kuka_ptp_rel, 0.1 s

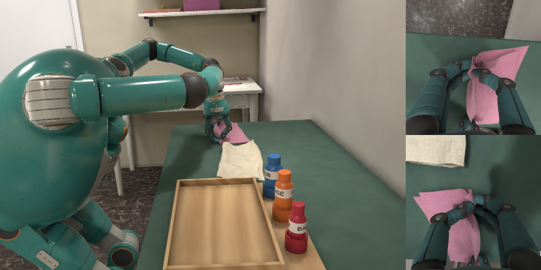R joints 121 2 -73 59 83 -90 -99, 459 212 796, 5 0 -100, -100 -3 -5, 0, tips 0 -6 143, 12 7 145, -12 7 145. L joints 79 103 -59 113 -84 73 35, 454 407 797, 5 -1 -100, 100 2 5, 0, tips 0 6 144, 12 -9 145, -12 -8 146. Torso joints 351. Base. Camera 419 -942 1196, -1 95 -32, 100 0 -4

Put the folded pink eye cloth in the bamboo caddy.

R: PTP_REL {A1 0.11, A2 -0.12, A3 0.06, A4 -0.20, A5 0.03, A6 -0.06, A7 -0.06}
L: PTP_REL {A1 0.04, A2 0.07, A3 0.05, A4 0.05, A5 0.07, A6 0.07, A7 0.00}
